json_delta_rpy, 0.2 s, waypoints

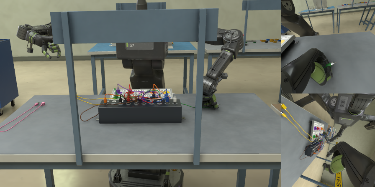R 396 -367 271, 65 57 -51, -65 76 1, 13, tips 15 27 124, 15 66 125, 6 43 74, -10 40 66, -22 39 59. L 258 424 -3, -24 43 -87, 86 50 1, 0, tips 19 -34 106, 19 -55 108, 6 -44 68, -10 -40 60, -21 -40 55. Base. Camera 1687 394 530, -92 -23 -31, -23 97 -2

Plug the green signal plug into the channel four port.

{"right": {"position": {"x": 0.1, "y": 0.0, "z": 0.0}, "thumb": {"thumb_x": 0.0, "thumb_y": 0.3, "thumb_z": 0.0}, "index": {"index_x": -0.2, "index_y": -0.3, "index_z": 0.0}, "middle": {"middle_x": -0.1, "middle_y": 0.2, "middle_z": -0.5}, "ring": {"ring_x": 0.0, "ring_y": 0.0, "ring_z": 0.1}, "little": {"little_x": 0.1, "little_y": 0.0, "little_z": 0.1}}, "left": {"position": {"x": -1.2, "y": 0.1, "z": -1.2}, "rotation": {"roll": 0.0, "pitch": 0.1, "yaw": 0.0}, "thumb": {"thumb_x": 3.5, "thumb_y": -26.8, "thumb_z": -20.0}, "index": {"index_x": 7.4, "index_y": 27.5, "index_z": -23.5}, "middle": {"middle_x": 0.0, "middle_y": 0.0, "middle_z": -2.1}, "ring": {"ring_x": 0.0, "ring_y": 0.0, "ring_z": -2.3}, "little": {"little_x": 0.1, "little_y": 0.0, "little_z": -1.5}}, "base": {"forward": -0.1, "left": 0.0, "turn_left": 0.0}}
